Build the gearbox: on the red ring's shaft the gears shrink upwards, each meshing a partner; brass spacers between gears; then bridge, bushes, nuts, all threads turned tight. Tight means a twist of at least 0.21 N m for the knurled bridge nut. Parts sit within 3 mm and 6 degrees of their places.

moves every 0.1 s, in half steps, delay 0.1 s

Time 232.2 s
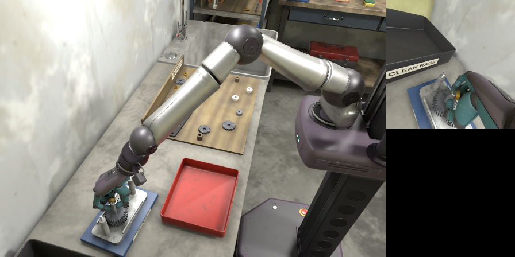C543 R445691371504599483403500476002t518534605i519557607m506545563r490543556l478541551e532592428

R502518500
R502512500t500501500i500497499
R504508500t500502499i501496498
Rr500501499l500500499
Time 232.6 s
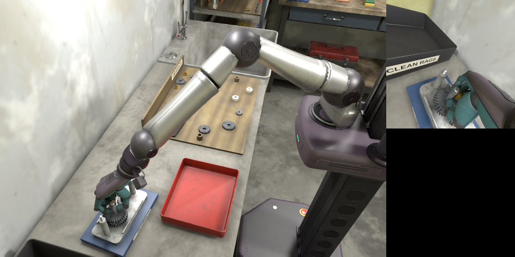C543 R444694371504598483403500476001t518535605i519557607m506545564r490542557l479542552e531594428

Rm500500499
hold
R504502498
hold
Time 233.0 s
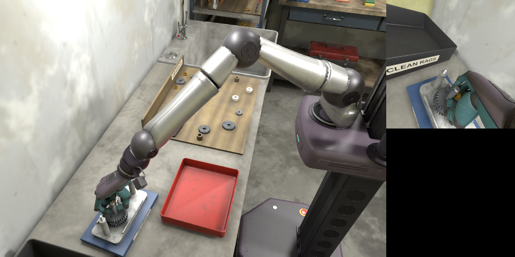C543 R445694371504598483403500476001t518535605i519557607m506545563r490543556l478542551e531594428

hold
R502500500t500501500i500497499
R502498502i500499500
Rt500499500i500501500
Rt500496501i500503500
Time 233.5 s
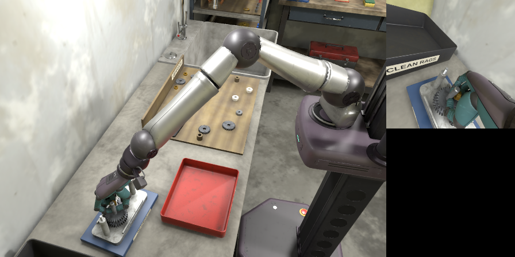C543 R445694371504598483403500476002t517534605i519557607m506545563r490543556l478542551e531594428

R502494500t500494501i500505500
R502492502t499489501i498512500m500499505r500498503l500500503
R502484502t500492501r500499503l500499503
R504478502t500496500m500499510r500498506l501498506
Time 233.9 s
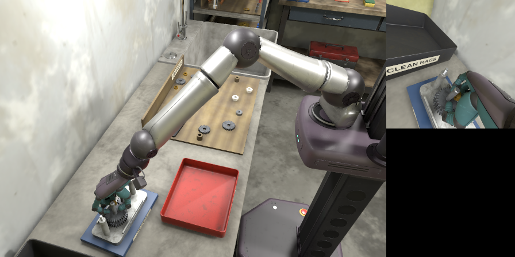C543 R444694371504598483403500476017t517524607i517568607m506544567r490542559l478541553e531594428

R502468502m500501508r500499504l500499503
R502464502m500501508r500500504l500500503
R502470502m500501506r500500502l500500502
Rr500500502
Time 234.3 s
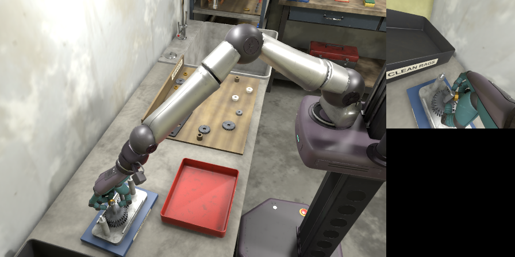C543 R444688371504599483403500476019t517523607i517570607m506544577r490541564l478540558e533591429

Rm500500503r500500502
Rm500500502r500500502l501500501
Rm500499501r500499501
Rm500498500
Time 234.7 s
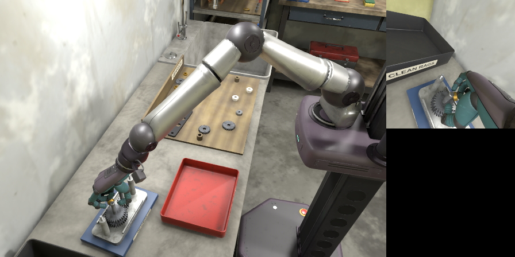C543 R445688371504599483403500476019t517523607i517570607m506544580r490541566l479540559e533590429

Rm500498499l500499501
Rm500500499
Rm500500498
Rm500500497
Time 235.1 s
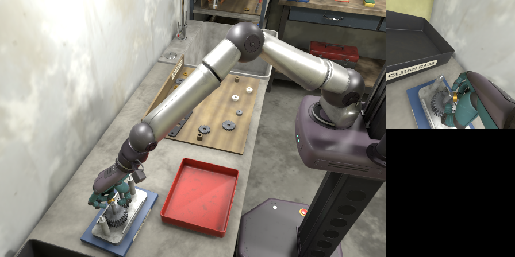C543 R445688371504599483403500476018t517523607i517570607m506543579r490540566l478539560e533590429

Rm500500497
Rm500500497
Rm500500497
Rm500501496
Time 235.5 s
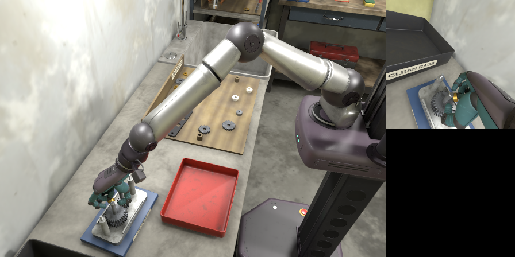C543 R445688371504599483403500476019t517523607i517570607m506543575r490540566l478539560e533590429

hold
hold
hold
hold
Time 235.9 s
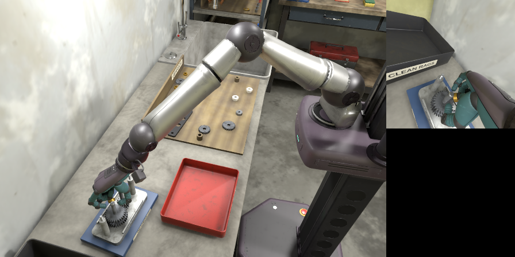C543 R445688371504599483403500476019t517523607i517570607m506544572r490540566l478539560e533590429

hold
R504498500m500500501
R504500498
R504502498
R504504498m500500501
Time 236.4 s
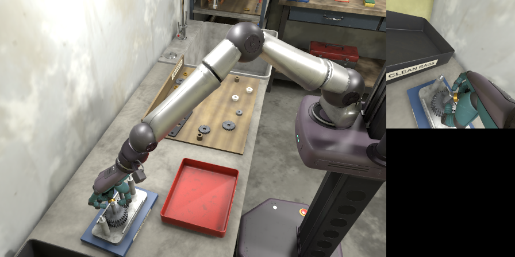C543 R445688371504599483403500476019t517523607i517570607m506544573r490540566l478539560e533590429

R506504498
R506504496m500499501
R506506498m500499501
R504508498
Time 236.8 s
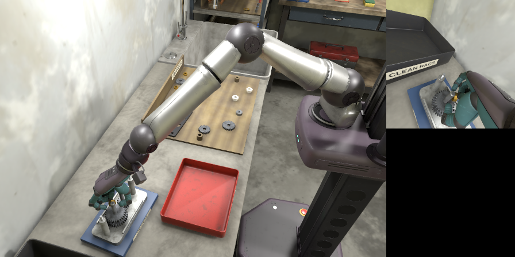C543 R445689370504599483403500476019t517523607i517570607m506544574r490540566l478539560e533591428

R504510498m500499501
R504510498
R504510498
R504510498
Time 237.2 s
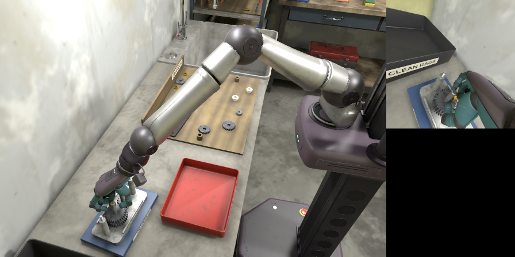C543 R445691371504598483403500476019t517523607i517570607m506543575r490540566l478539560e532592428

R504508498500500500500
R506508498
R506508498
R506508498
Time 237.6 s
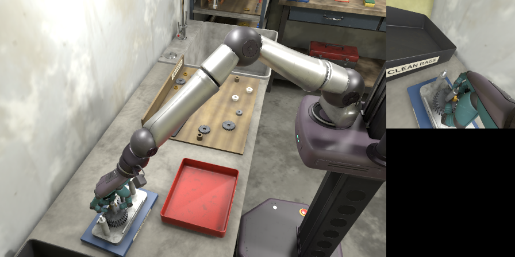C543 R445693371504598483403500476019t517523607i517570607m506543575r490540566l478539560e532593428

R506508496
R504506496
R506506496
R506504496m500500499
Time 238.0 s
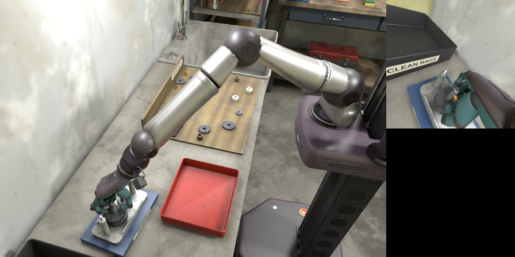C543 R445694371504598483403500476019t517523607i517570607m506543575r490540566l478539560e531594427

R506504496
hold
hold
hold
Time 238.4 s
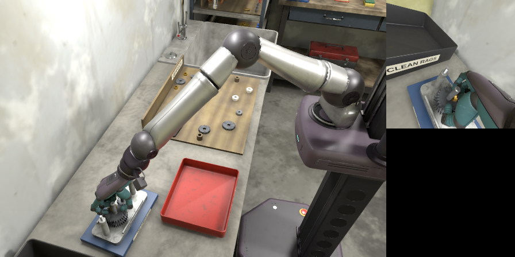C543 R445695371504598483403500476019t517523607i517570607m506544574r490540566l478539560e531594427

hold
hold
Rm500500501
hold
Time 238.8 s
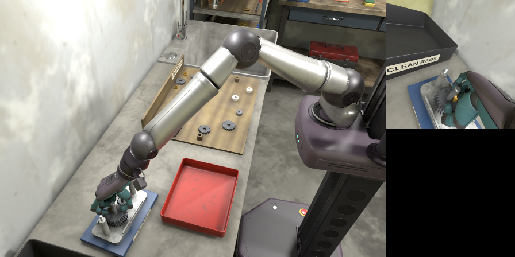C543 R445695371504598483403500476019t517523607i517570607m506544574r490540566l478539560e531594427

hold
hold
hold
hold
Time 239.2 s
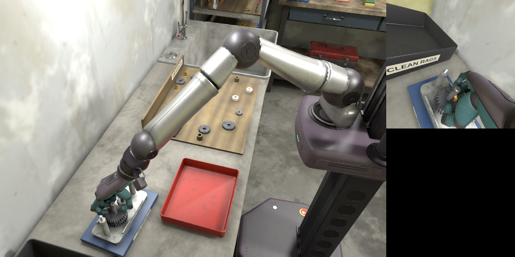C543 R445695371504598483403500476019t517523607i517570607m506544574r490540566l478539560e531594427

hold
Rm500499500
hold
hold
hold
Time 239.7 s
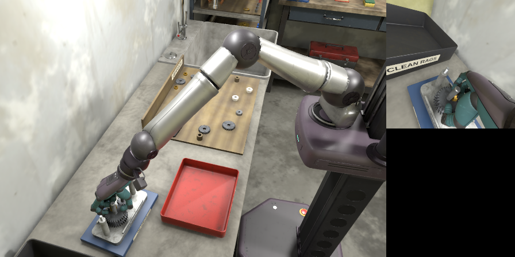C543 R445695371504598483403500476019t517523607i517570607m506544574r490540566l478539560e531594427

R504498498m501499500
R504498500
hold
R502498502
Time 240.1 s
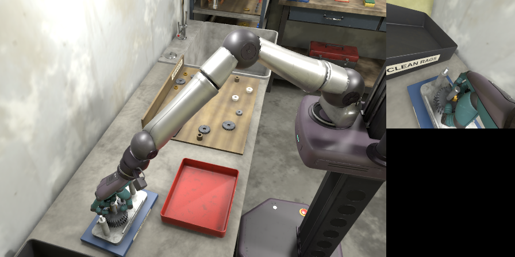C543 R445695371504598483403500476018t517523607i517570607m507543574r490540566l478539560e531594427

hold
R500496504
Rm499500500
R500496504m499501500
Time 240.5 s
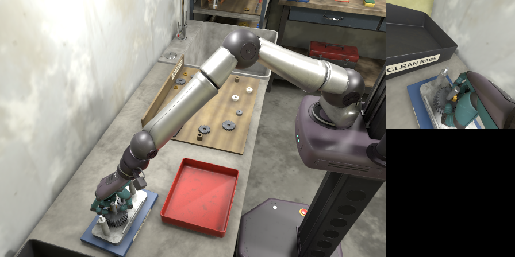C543 R445695371504598483403500476018t517523607i517570607m507543574r490540566l478539560e531594428

R500496506
hold
R500498506
Re497506508
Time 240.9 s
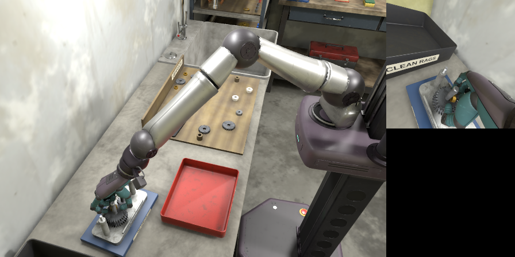C543 R444695371504598483403500476019t517523607i517570607m506544574r490540566l478539560e531594428

hold
hold
hold
R502498502508492503500
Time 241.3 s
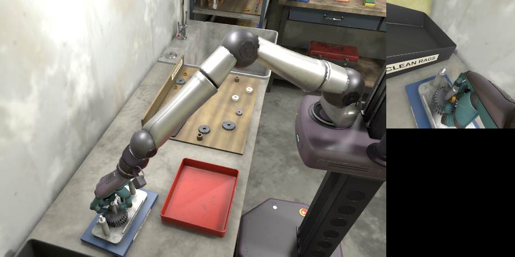C543 R444695372504598483403500476019t517523607i517570607m506544574r490540566l478539560e531595429

R502496502516484507500
R502496502523476509500
R502496502525474510500
R502496502527472510500
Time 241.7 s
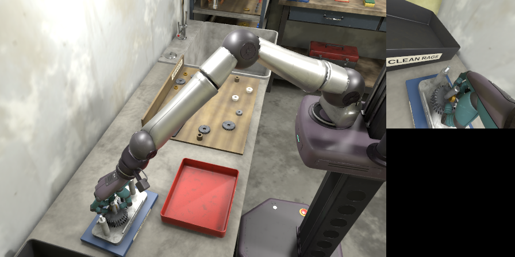C543 R444695372501600496407499464019t517523607i517570607m506544574r490540566l478539560e531595427

R502496502525474510500
R502496502516482507500
R502496502508490503500
hold
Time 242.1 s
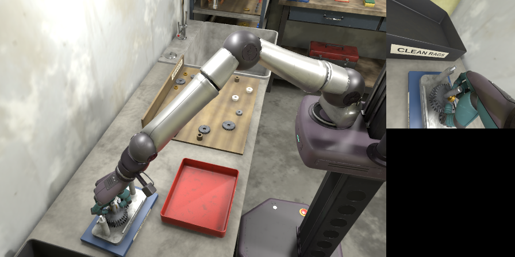C543 R444694373496600507412500452019t517523607i517570607m506544574r490540566l478539560e531594426

R502498502
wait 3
Rt500505500i500496501
hold
Ri500495500
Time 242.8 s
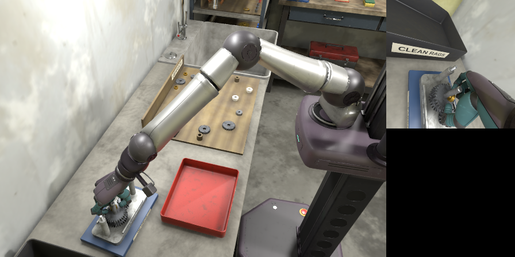C543 R444694373496600508412500452015t517526607i517568608m506544574r490540566l478539560e531595426

Ri501494500
Rt501501500
Rt501502500i501495500
Rt500503500i500494500
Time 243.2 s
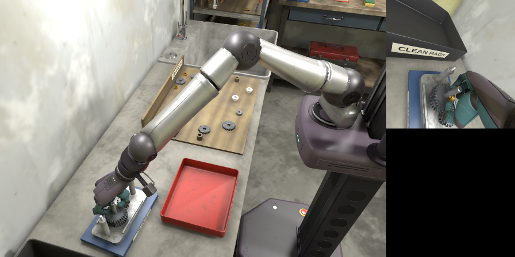C543 R444694373496600508412500452009t518529607i518562608m506544574r490540566l478539560e531595426

Rt500499499i500499499
Rt500502499i501497498m500500499r500500499l501501499
Rt500504498i501496497m500500497r500500497l501500497
R502496502l501500497
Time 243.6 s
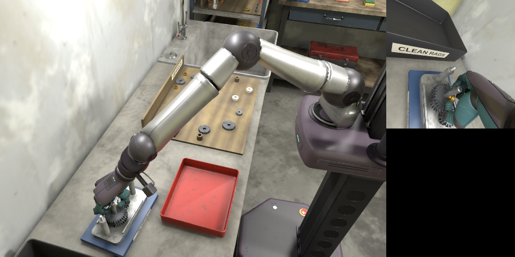C543 R444694373496600508412500452008t518529606i518561608m506544574r490540565l479539559e531595426

R502492504t500504498i500494498m500500497r500500497l501500497
R502484504i501494498m500500497r500500497l501500497
R502478504m500500497r500500497
R502468504m500500497r500500497l500500498
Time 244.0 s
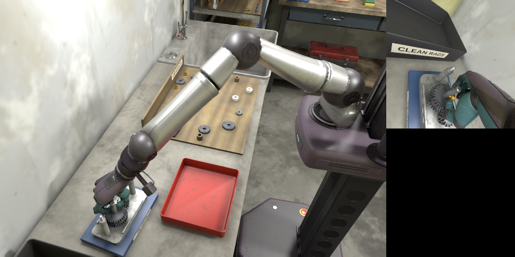C543 R444693373496600507412500452006t518531606i518561608m506544569r490540561l479539555e532593426

R502460504
R502450502m500500497r500501497l500501498
R502440502
R502440502m500500497l500501498
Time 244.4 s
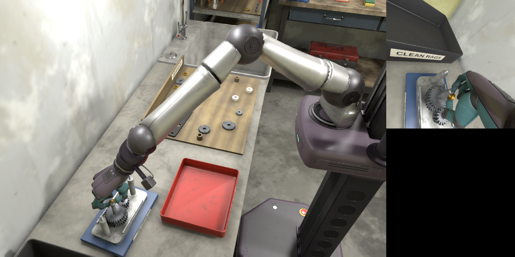C543 R443686374496600508412500452006t518532606i518561609m506544566r490540558l479540553e533589428

R502446502
R502462502m500501498r499501499l500501499
hold
R502492502
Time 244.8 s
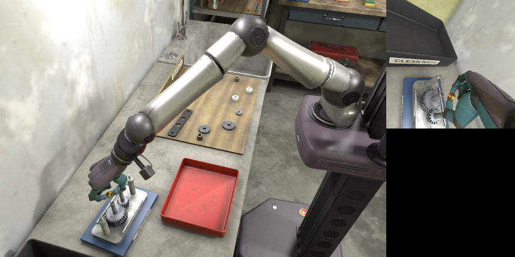C543 R443677374496600508412500452006t518532606i518561609m506544563r490541557l478541551e535586429

Rr500502499l500501500
hold
hold
R508480505
R515462513
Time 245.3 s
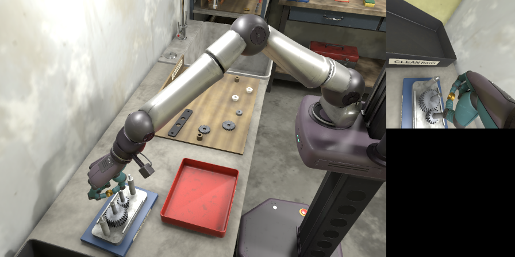C543 R444676374496600508412500452007t518532606i518561609m506545563r490543556l478542551e535585430

R530450530496502498500
R547452547492502497500
R565464568486502493500
R579474579483502491500e544452597
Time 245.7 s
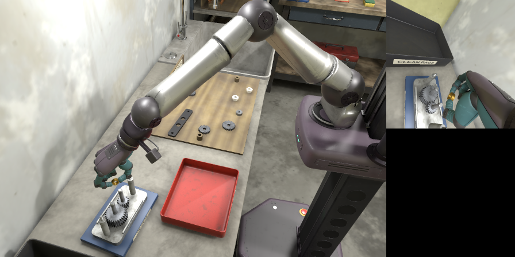C543 R451668381498600503412500453007t518532606i518561609m506545563r490543556l478542551e541576438

R586486587481502491500
R590496588481502491500
R592504590479502489500
R592510590479502489500
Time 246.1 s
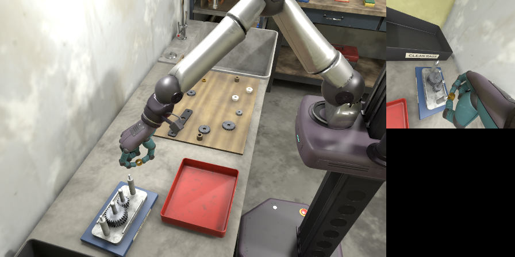C543 R466667396503600492411499454007t518532606i518561609m506545563r490543556l478542551e551569457

R590514592479502489500
R590518590481502489500
R590522590481502489500
R588526588479502489500
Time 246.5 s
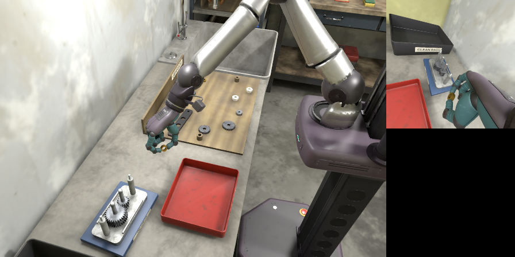C543 R483671412509597480410499456007t518532606i518561609m506545563r490543556l478542551e562571479

R588528588479502489500
R588532586479502489500
R588534586481502491500e589572612
R586538585481504491500e597580604
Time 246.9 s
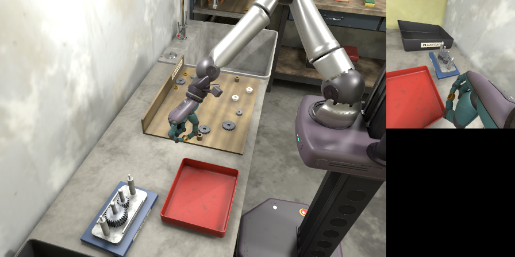C543 R499676428515593467410499457007t518532606i518561609m506545563r490543556l478542551e576581500

R584542585481504491500
R584548583481502491500
R581552579483502491500
R579556577483502491500
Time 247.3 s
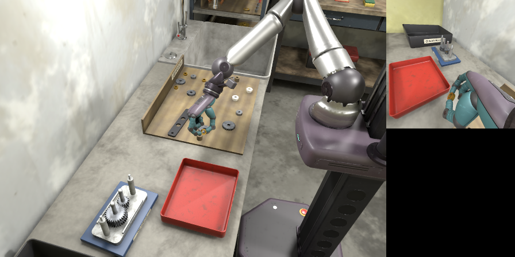C543 R514684443518588456409499459007t518532606i518561609m506545563r490543556l478542551e596597516

R573560567485502491500t500502499i501493496
R564562560488500493500
R549560547492500495500
R536556534
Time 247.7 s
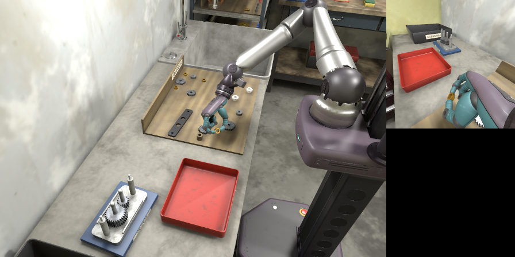C543 R526695454522583449408500460007t518531607i518561608m506545563r490543556l478542551e610611521

R523550521
R515544511
R506538504
R502532500
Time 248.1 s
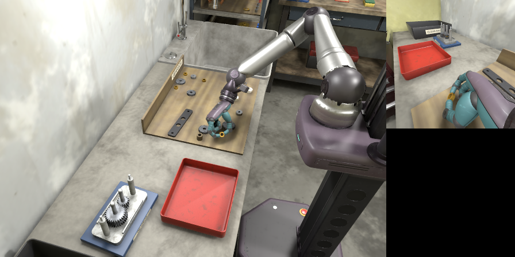C543 R529704457522583448408500460007t518531607i518561608m506545563r490543556l478542551e612617522

R502526498
R500518498
R500512498
R502508498
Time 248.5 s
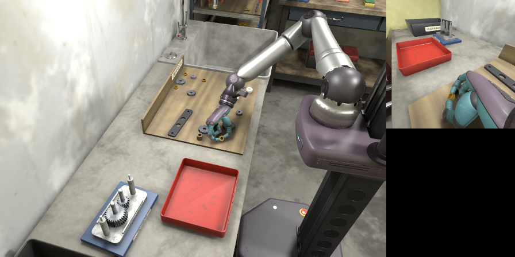C543 R529708457522583449408500460007t518531607i518561608m506545563r490543556l478542551e611620523

hold
hold
hold
hold
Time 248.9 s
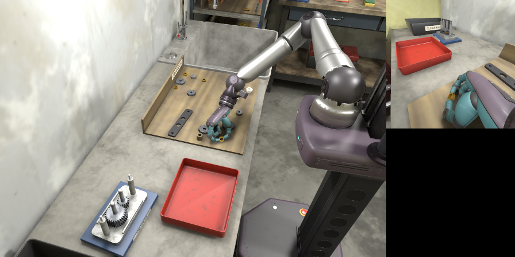C543 R529709457522583449408500460007t518531607i518561608m506545563r490543556l478542551e611620523

hold
R500500496
hold
hold
hold
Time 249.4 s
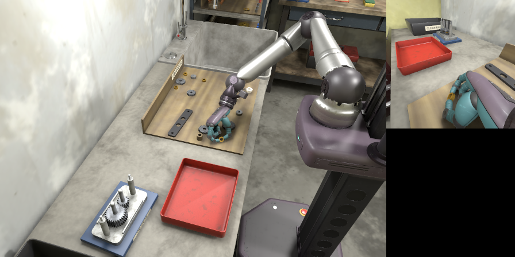C543 R529709457522583449408500460007t518531607i518561608m506545563r490543556l478542551e611620523

Ri501495498
R502498498t500501500i500498500
Rt500499500i500501500
Rt500496501i500503500
R500490498506500504500t500494501i500505499
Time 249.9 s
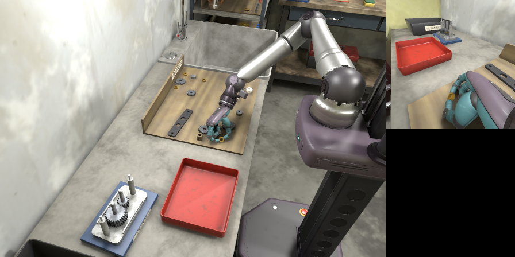C543 R529708456522583449408500460009t518530607i518562609m506545563r490543556l478542551e611620523

R500482498512500505500t499491501i499509499m500499505r500498504l501498503
R500472500523498511500t499496499i499506499m500498507r500499504l500499503
R500468502529498512500i499503500m500499507r500498507l500498505
R498468504533498516500m500500506l500499503
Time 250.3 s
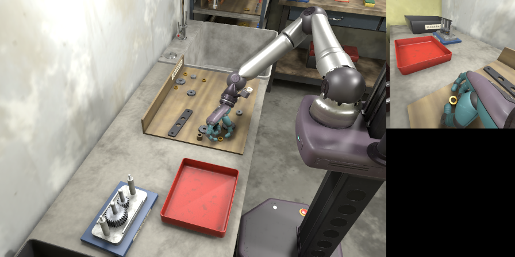C543 R528705457519588457408500460019t518522607i517570607m506543569r490541559l478541554e609610521

R498472506535500516500r500500503
R498484504535500516500m500500503r500500502l501500502
R500492502533498514500r500500502
R500498500523498511500r500500502
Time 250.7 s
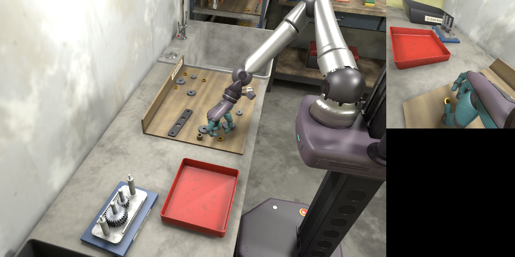C543 R527702459510597477409500459019t517523607i517570608m506543574r490540564l478540557e603592514

Rl500500502
Rr500500501
hold
hold
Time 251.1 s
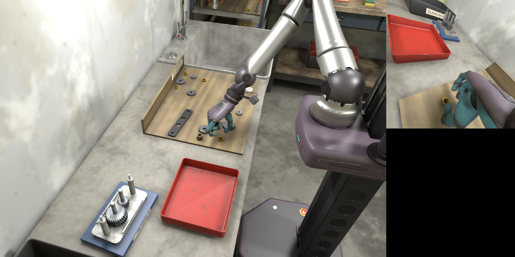C543 R527702459507599484409500459019t517523607i517570608m506543574r490540566l478539559e600587512

R504518496
R506536494
R506540494
R504530498
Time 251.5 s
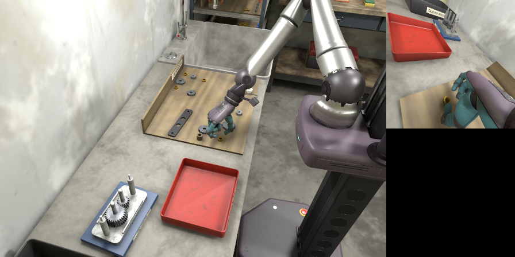C543 R528706459507598484409500459019t517523607i517570608m506543574r490540566l478539560e597590513

R502518500
R502512500
hold
hold
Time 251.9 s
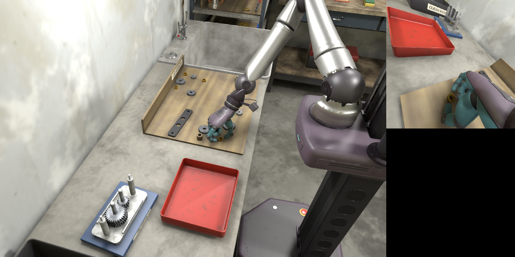C543 R528709459507598484409500459019t517523607i517570608m506543574r490540566l478539560e595592513

Rt499501500
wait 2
R502500500t501505500i501495500
hold
Ri501495500
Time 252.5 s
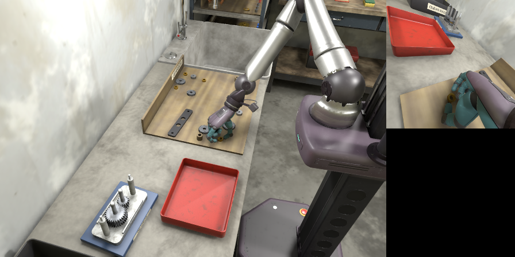C543 R528709459507599484409500459015t517526606i517568608m506543574r490540566l478539560e595592513

Rt500502500i500495500
Ri500495500
Rt500502500i501495500
Rt500503500i501495500
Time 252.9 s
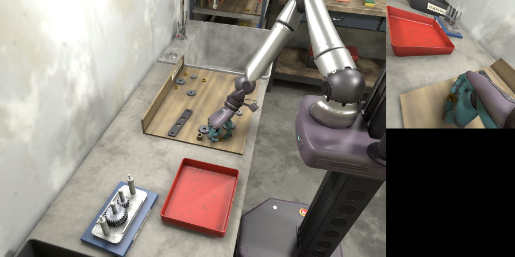C543 R528709459507599484409500459009t518529606i518562608m506543574r490540566l478539560e595592513

Rt500500499i500499499
Rt500503498i500497498m500501498r500500498l501500498
Rt500504498i500496497m500500497r500500497
R500496500m500500497r500500497l501500497
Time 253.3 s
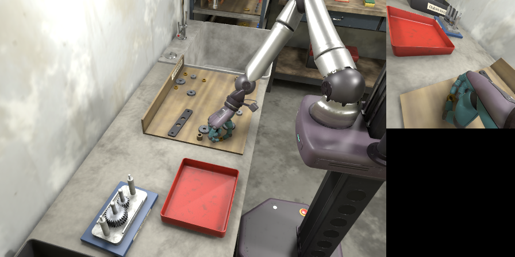C543 R528709459507599484409500459008t518530606i518561608m506544573r490540565l479539558e595592513

R500490500t500504499i501495498m500500497r500500497
R502480500i501494498m500500497r500500497l500500498
R502470498m500500497r500500497l500500498
R502464498
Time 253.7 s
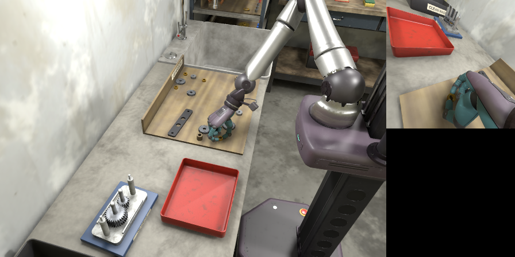C543 R528707459507599484409500459007t518531607i518561608m506543569r490540561l479540556e597590513

R502458498t500503498m500500497r500500497l500501498
R502462498
R502476500m500500497r500501497l500501498
R502490500
